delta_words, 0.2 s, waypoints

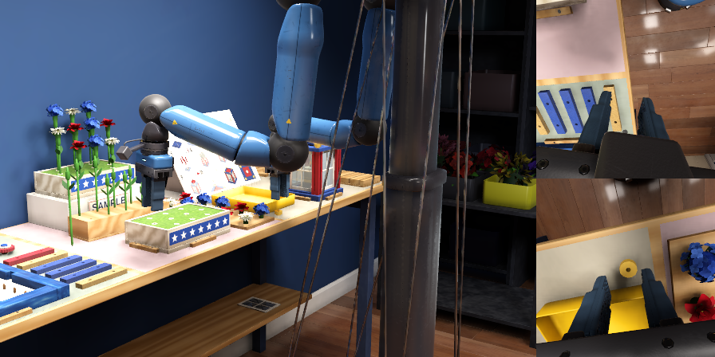R 39 518 2216, 0 100 0, -61 0 -80, 37. L -273 416 1678, -6 100 1, 60 4 -80, 33. Base. Camera 1425, 0 21 98, 100 0 0

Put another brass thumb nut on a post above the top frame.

R left 2 down 6 near 2 ccw 2 L right 0 B500500500
